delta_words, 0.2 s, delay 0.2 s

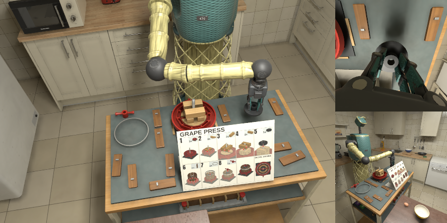R 348 1080 939, 1 100 -2, 99 -1 -16, 33. Base. Camera 2110, -6 76 65, 100 8 0

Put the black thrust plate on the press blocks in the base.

R left 91 up 44 away 11 cw 17 close 9 B500500500
